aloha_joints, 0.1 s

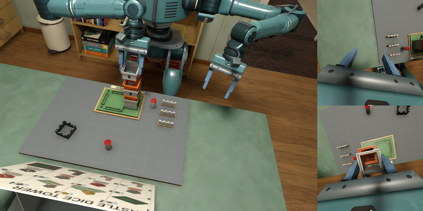R joints 92 23 -81 114 -102 98 89, 415 -34 1007, 30 1 -96, 0 -100 -1, 59. L joints 103 76 -96 125 -95 74 30, 427 288 997, 36 -12 -92, -34 -94 -1, 74. Torso joints 373. Base. Camera 982 109 1520, -64 -2 -77, -16 98 10
[1.806, 1.334, -1.680, 2.184, -1.654, 1.298, 0.520, 0.68, 1.598, 0.401, -1.405, 1.994, -1.778, 1.717, 1.556, 0.54, 0.373, 0.000, 0.000, 0.000]

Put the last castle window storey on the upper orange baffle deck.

[1.806, 1.334, -1.679, 2.183, -1.654, 1.298, 0.519, 0.68, 1.596, 0.395, -1.408, 1.983, -1.783, 1.714, 1.551, 0.49, 0.373, 0.000, 0.000, 0.000]
